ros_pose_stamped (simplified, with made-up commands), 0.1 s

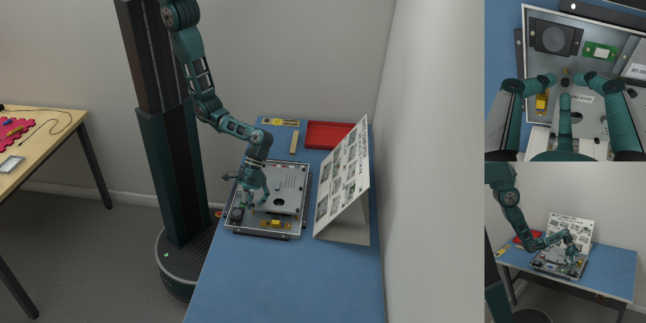R 447 -76 77, 0 0 -100, -20 98 -1, 28, tips 0 -23 152, 19 11 153, -19 11 152. Base. Camera 1135 -800 1043, -56 55 -62, 73 68 -5
pose: {position: {x: 0.4466, y: -0.0764, z: 0.0769}, orientation: {x: -0.102, y: 0.995, z: -0.003, w: 0.001}}
gripper: {position: 0.0282}
thumb: {thumb_x: 0.0000, thumb_y: -0.0227, thumb_z: 0.1520}
index: {index_x: 0.0192, index_y: 0.0111, index_z: 0.1526}
middle: {middle_x: -0.0194, middle_y: 0.0112, middle_z: 0.1522}
base: {forward: 0.0000, left: 0.0000, turn_left: 0.000}

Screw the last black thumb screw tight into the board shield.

pose: {position: {x: 0.4459, y: -0.0764, z: 0.0989}, orientation: {x: -0.102, y: 0.995, z: -0.002, w: 0.001}}
gripper: {position: 0.0571}
thumb: {thumb_x: 0.0000, thumb_y: -0.0374, thumb_z: 0.1526}
index: {index_x: 0.0324, index_y: 0.0187, index_z: 0.1526}
middle: {middle_x: -0.0332, middle_y: 0.0194, middle_z: 0.1522}
base: {forward: -0.0002, left: 0.0000, turn_left: 0.000}
